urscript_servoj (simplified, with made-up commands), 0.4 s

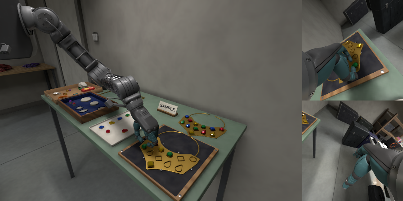R joints 23 -4 -57 120 -15 -115 49, 383 70 203, 0 0 -100, 100 0 0, 96, tips 15 -12 123, 21 106 124, 4 106 125, -13 107 122. L joints 1 35 6 93 22 -64 22, 527 501 26, -1 0 -100, -92 -40 1, 11, tips 17 -28 106, 18 -65 107, 6 -44 74, -10 -40 65. Torso joints 440. Base. Camera 948 322 394, -83 40 -39, 44 90 -2
right: servoj([0.4072, -0.0675, -0.9862, 2.0983, -0.2606, -2.0072, 0.8568])
right: rq_move(0)
right: set_thumb([0.015, -0.012, 0.123])
right: set_index([0.021, 0.106, 0.124])
right: set_middle([0.004, 0.106, 0.125])
right: set_ring([-0.013, 0.107, 0.122])
left: servoj([0.0254, 0.6117, 0.1072, 1.6272, 0.3798, -1.1106, 0.3918])
left: rq_move(226)
left: set_thumb([0.017, -0.028, 0.106])
left: set_index([0.018, -0.065, 0.107])
left: set_middle([0.006, -0.044, 0.074])
left: set_ring([-0.010, -0.040, 0.065])
set_torso([0.440])
set_base([0.000, 0.000, 0.0000])

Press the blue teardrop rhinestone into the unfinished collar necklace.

right: servoj([0.4060, -0.0669, -0.9869, 2.0981, -0.2609, -2.0061, 0.8575])
left: servoj([-0.1162, 0.6381, 0.1807, 1.7587, 0.4405, -1.1124, 0.3644])
left: rq_move(215)
left: set_thumb([0.017, -0.026, 0.106])
left: set_index([0.017, -0.068, 0.107])
left: set_ring([-0.010, -0.040, 0.066])
set_base([0.000, 0.000, -0.0003])
